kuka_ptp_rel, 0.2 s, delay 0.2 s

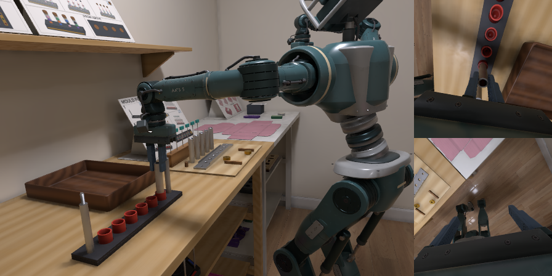R joints 143 49 -112 111 -52 97 -123, 361 -208 343, 0 0 -100, 0 -100 0, 110. L joints 85 114 -90 94 91 -85 -80, 218 643 111, 0 1 -100, 87 49 0, 21. Torso joints 378. Base. Camera -529 1016 377, 78 -58 -23, -60 -80 -5

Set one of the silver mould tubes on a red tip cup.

L: PTP_REL {A1 0.01, A2 0.06, A3 -0.02, A4 0.07, A5 -0.03, A6 0.10, A7 0.02}
L: GRIP(35.7)
